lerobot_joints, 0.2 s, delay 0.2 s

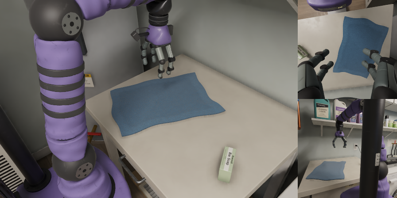R joints -5 7 9 94 2 84 -69, 434 102 1142, -11 3 -99, 12 99 1, 84, tips 18 -53 147, 18 47 147, -18 47 147, -18 -47 147. Torso joints 506. Camera 18 -472 1582, 42 65 -63, 80 -60 -9
{"j1.pos": -5.2, "j2.pos": 6.9, "j3.pos": 9.2, "j4.pos": 94.3, "j5.pos": 1.9, "j6.pos": 84.5, "j7.pos": -69.0, "grip.pos": 67, "thumb_x.pos": 18.4, "thumb_y.pos": -53.3, "thumb_z.pos": 146.7, "index_x.pos": 18.4, "index_y.pos": 47.1, "index_z.pos": 146.7, "middle_x.pos": -18.4, "middle_y.pos": 47.1, "middle_z.pos": 146.7, "ring_x.pos": -18.4, "ring_y.pos": -46.7, "ring_z.pos": 146.7, "t1.pos": 506.3}

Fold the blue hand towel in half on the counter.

{"j1.pos": -12.5, "j2.pos": 11.4, "j3.pos": 13.5, "j4.pos": 95.3, "j5.pos": 5.0, "j6.pos": 81.7, "j7.pos": -53.0, "grip.pos": 43, "thumb_x.pos": 18.4, "thumb_y.pos": -39.2, "thumb_z.pos": 146.8, "index_x.pos": 18.4, "index_y.pos": 28.7, "index_z.pos": 146.8, "middle_x.pos": -18.4, "middle_y.pos": 28.7, "middle_z.pos": 146.8, "ring_x.pos": -18.4, "ring_y.pos": -29.4, "ring_z.pos": 146.8, "t1.pos": 506.3}
